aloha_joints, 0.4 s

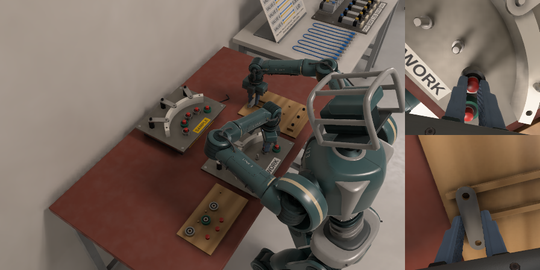R joints 96 29 -112 56 -75 77 -76, 606 -261 22, 0 0 -100, -98 -19 0, 24. L joints 97 5 -100 98 -84 80 -36, 365 -62 44, 0 0 -100, 78 -63 0, 15. Torso joints 382. Base. Camera -215 813 1239, 51 -45 -74, -69 -72 -3
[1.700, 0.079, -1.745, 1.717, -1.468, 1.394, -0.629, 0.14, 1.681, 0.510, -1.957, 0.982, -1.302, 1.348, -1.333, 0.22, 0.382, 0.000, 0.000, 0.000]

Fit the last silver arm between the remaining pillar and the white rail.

[1.690, 0.078, -1.754, 1.715, -1.478, 1.385, -0.630, 0.00, 1.680, 0.507, -1.957, 0.977, -1.301, 1.349, -1.337, 0.00, 0.382, 0.000, 0.000, 0.000]
